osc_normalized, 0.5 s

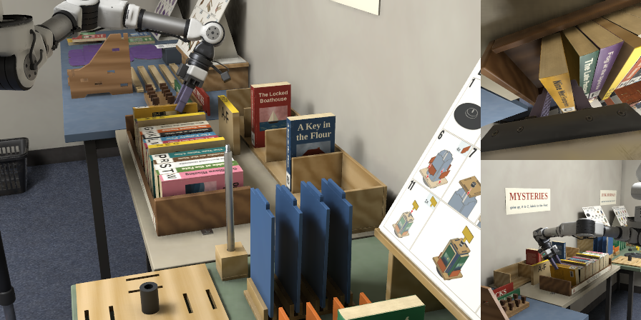R 656 187 116, -51 -13 -85, -2 -99 16, 38. Base. Camera 356 -1510 630, 25 89 -37, 96 -28 -2

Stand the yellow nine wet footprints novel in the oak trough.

[-0.003, -0.019, -0.091, 0.003, -0.008, 0.000, 0.04, 0.000, 0.000, 0.000]
